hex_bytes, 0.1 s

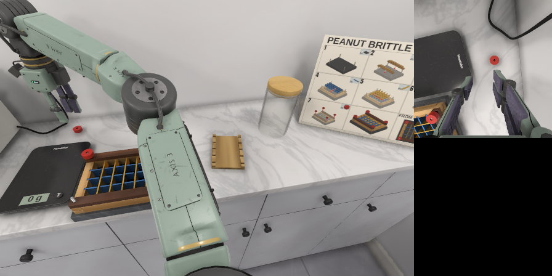R -421 339 482, -5 100 2, 4 -2 100, 40. Base. Head 9 43. Camera 449, 0 68 73, 100 0 0

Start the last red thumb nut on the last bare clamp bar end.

83F87C88481981168FAB6800800800800800
